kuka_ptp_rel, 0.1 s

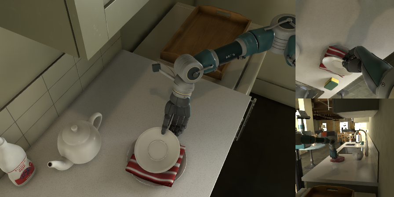R joints 96 54 -102 105 -72 63 -44, 507 -75 94, 0 88 -48, 0 -48 -88, 0, tips 16 53 121, 21 66 125, 4 66 124, -13 64 121, -27 67 109. Torso joints 719. Camera 296 398 869, 32 -56 -76, -87 -49 -1

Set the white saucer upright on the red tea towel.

PTP_REL {A1 -0.22, A2 -0.59, A3 -0.56, A4 0.02, A5 -1.20, A6 0.12, A7 0.82}
